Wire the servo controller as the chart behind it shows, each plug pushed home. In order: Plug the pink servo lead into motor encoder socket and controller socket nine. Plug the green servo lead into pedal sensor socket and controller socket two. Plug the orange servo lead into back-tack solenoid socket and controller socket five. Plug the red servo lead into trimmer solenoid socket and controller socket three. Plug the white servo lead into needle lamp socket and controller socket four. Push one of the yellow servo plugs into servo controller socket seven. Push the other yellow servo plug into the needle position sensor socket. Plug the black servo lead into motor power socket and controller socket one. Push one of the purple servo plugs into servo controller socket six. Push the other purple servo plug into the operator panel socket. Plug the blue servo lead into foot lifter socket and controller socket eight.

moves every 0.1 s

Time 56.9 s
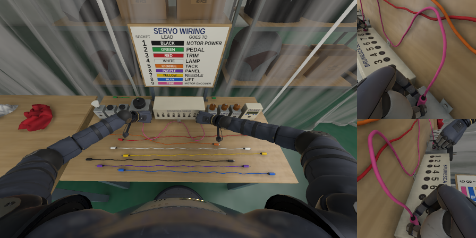C555 R534666366500571571400495506002t517533624i516556625m506545563r490543556l478541551e606591285 L441665369475566571406465499003t517467625i516444625m507455563r490457556l478459551e387601275 E500554

R500489494501501500500t501498500i502502500 L502492494500499500500t501502500i500498500
R500480486501502500500t501498499i501503499 L503487489t500503500i499497500
R501472479500503500500t500497500i500505500m500500501 L504482485500498499500t500506500i499493500m500500502r500501501l500501501
R503468476500507500500t499497500i499507500m500499505r500500503l500499504 L505476482500497498500t499504500i499493500r500500503l501502503
R505469477500511500500t498498500i498505500m500498507r500499504l500499503 L504473481500496498500t498501500m500501507r500502506l501501505
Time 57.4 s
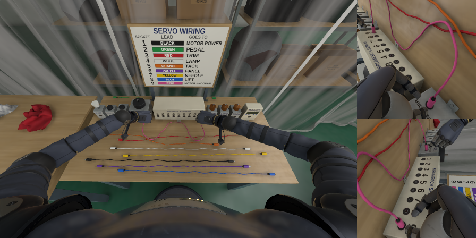C555 R534656360503570571401495510008t518529624i518561625m506545564r490543556l478541551e613594274 L443658364474566570406466497010t517472625i515439625m507455564r490458557l478459552e383600271 E500554

R508478483500515500500t498499500i498503500m500499507r500498507l501497504 L498471483500493497500i500497500m500501504r500501503
R509487490500518500500m500499504r500498505l501499504e498518480 L491470488500489496500m500502505r500503504l500500502
R509491493500519500500m500500502r500500503l500500504 L485474493499487495500m499501504r500502503l500500502
R509491494500519500500t499500500m500500502r500500502 L483477497499486495500r500501503
R510492494500519500500r500500502l500500502 L482479498500486495500m500500502l500500502
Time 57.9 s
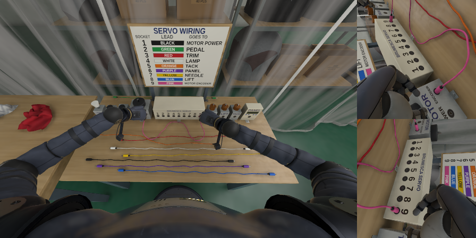C555 R540646351527571565410494543011t516528624i516566625m506543572r490541564l478539558e612602263 L437642356465569563406474477011t515472625i515434625m506458572r490461564l478460557e377596265 E500554

R510491494500519500500m500501502 L482479498500487494500m500499502r500499501
R509491494500519499500r500499501 L481480498500486495500r500499501
R509491494500519499500 L482481498499486495500l501500501
R510492494500518500500m500500501 L482483498499486494500r500500501
R511492494499518501500 L482486498500486494500m500500501
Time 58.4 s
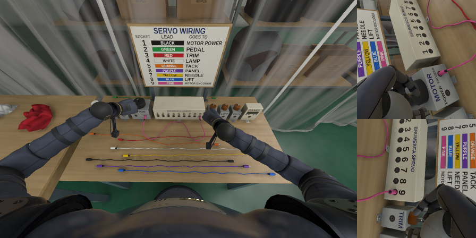C555 R546642348546571553428494569012t515528624i516566625m506544574r490540566l478539560e606610260 L428632355459573554412483456011t515472625i515434625m506457574r490460565l479460559e373592261 E500554

R514490495498517504500 L483489497500487495500
R517490496496515508500 L483491496499487495500
R519490498495511512500 L482493497500486495500
R521491499494508514500 L483496497500486495500
R522491500494506515500 L483497496499486495500
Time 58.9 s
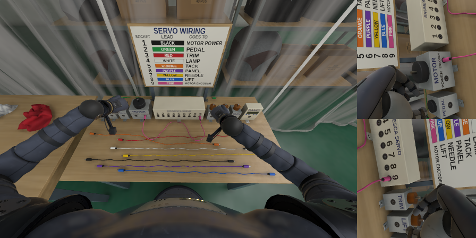C555 R556637345545583534452491587011t515528624i516566625m506543574r490540566l478539560e608609258 L417627353454579541427492433011t515472625i515434625m506457574r490460566l479460559e370590257 E500554

R521491500494506516500 L482497496499486495500
R520491500494507516500 L482497497500486495500
R521491500494507516500 L482497497500486495500
R521492499494507516500e518481490 L482498496500487495500
R521492499495507515500 L482497496500487495500
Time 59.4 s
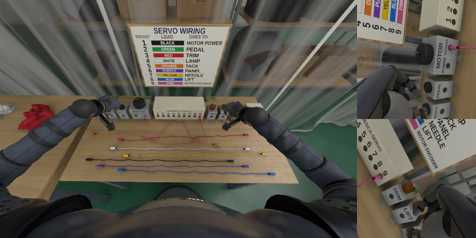C555 R566632344521596520466488593011t515528624i516566625m506543574r490540566l478539560e618601252 L407626350453584528446498416011t515472625i515434625m506457574r490460566l479460559e369589253 E500554

R522492500494507515500 L482497496499486494500
R522492500494507515500 L483497497499486494500
R521492500494508515500 L482497497500486495500
R521493499494508515500 L482497496500486495500
R522492499494508515500 L482497496499486495500
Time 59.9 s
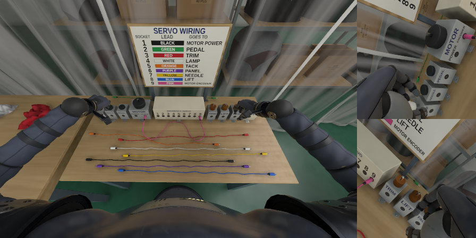C555 R577628343494600508483491598011t515528624i516566625m506543574r490540566l478539560e625591247 L397625348457589515470502405011t515472625i515434625m506457574r490460566l479460559e367587250 E500554

R521492499494508515500 L482497496499487495500
R520493500494507514500 L484498496500488495500
R519494500495507513500 L486498497500489496500
R516495500496506511500 L487498498500491497500
R513496499496505509500 L490499498500493497500
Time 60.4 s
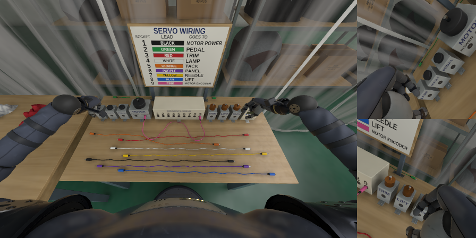C555 R587625343470595501498499600011t515528624i516566625m506543574r490540566l478539560e628585243 L389624346463593506491503400011t515472625i515434625m506457574r490460566l479460559e366585248 E500554

R507497499 L495499499500496498500
R502499500
hold
L500500500
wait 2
R500499499
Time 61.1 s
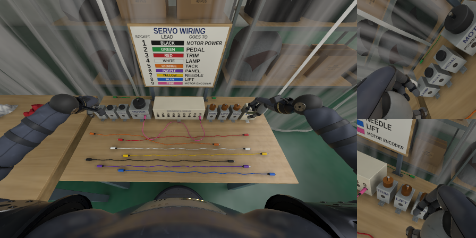C555 R588624343466594499500501600011t515528624i516566625m506543574r490540566l478539560e629584242 L388623345464593505495503400011t515472625i515434625m506457574r490460566l479460559e366585248 E500554

R500498498
hold
hold
hold
B503500500
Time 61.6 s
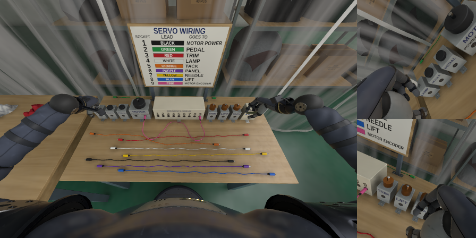C555 R588623342466594499500501600011t515528624i516566625m506543574r490540566l478539560e629584242 L388623345464593505495503400011t515472625i515434625m506457574r490460566l479460559e366585248 E500554

B513500500
B528500500
B541500500
B551500500
B557500500
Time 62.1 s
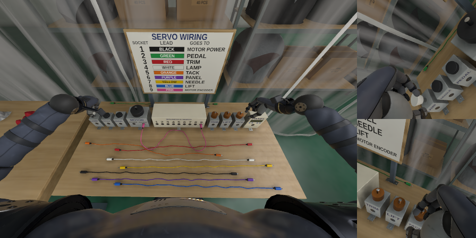C555 R588623342466594500500501600011t515528624i516566625m506543574r490540566l478539560e629584238 L388623345464593505495503400011t515472625i515434625m506457574r490460566l479460559e366585245 E500554

B560500500
B558500500
B552500500
B543500500
B531500500
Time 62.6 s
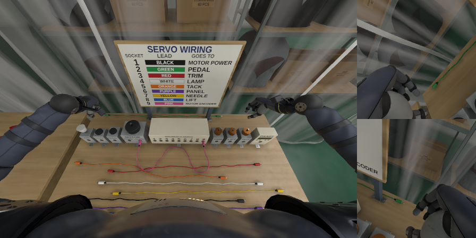C555 R588624342466594499500501600011t515528624i516566625m506543574r490540566l478539560e629584241 L388624345464593504495503400011t515472625i515434625m506457574r490460566l479460559e366585247 E500554

R500498496 B517500500
hold
hold
hold
hold
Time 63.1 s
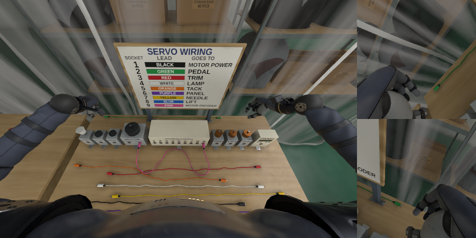C555 R588623342466594500500500600011t515528624i516566625m506543574r490540566l478539560e629584243 L388623346464593505495503400011t515472625i515434625m506457574r490460566l479460559e366585249 E500554

hold
hold
hold
hold
R499503512 L493503511
